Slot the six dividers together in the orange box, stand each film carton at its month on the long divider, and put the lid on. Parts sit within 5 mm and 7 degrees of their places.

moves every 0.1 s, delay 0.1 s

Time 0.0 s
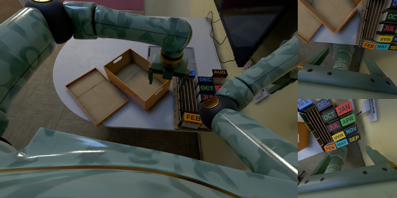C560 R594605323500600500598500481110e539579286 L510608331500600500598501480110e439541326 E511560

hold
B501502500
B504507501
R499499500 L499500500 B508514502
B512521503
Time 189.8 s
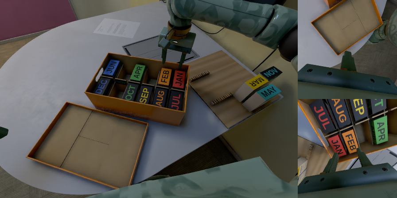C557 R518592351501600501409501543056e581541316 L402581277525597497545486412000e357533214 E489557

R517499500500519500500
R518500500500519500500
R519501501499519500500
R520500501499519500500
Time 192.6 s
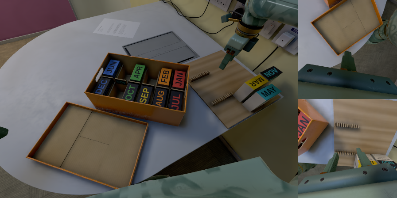C557 R573593354500600499573500568056e613535294 L402581277525597497545486412000e357533214 E489557

hold
hold
R508499500500508500500
R516500500500516500500
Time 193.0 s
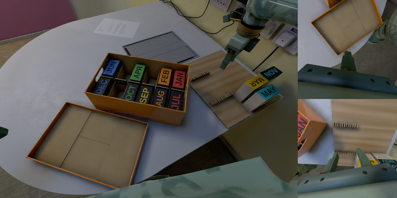C557 R574593354500600499576500565056e614535293 L402581277525597497545486412000e357533214 E489557

R520500500500519500500
R519500500500519500500
R519500500500519500500
R519500501500520500500
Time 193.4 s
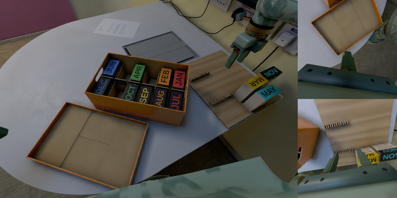C557 R581593354500600499590500544056e616534291 L402581277525597497545486412000e357533214 E489557

R519500501500519500500
R519500501500519500500
R519500500500519500500
R519500500500519500500
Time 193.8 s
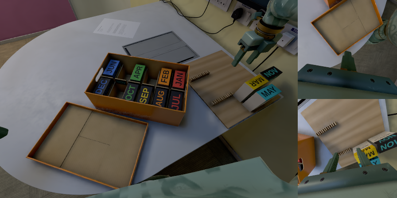C557 R590594355500600499599500514056e618534288 L402581277525597497545486412000e357533214 E489557

R519500501500519500500
R519500501500520499500
R519500501500519499500
R519500500500519500500
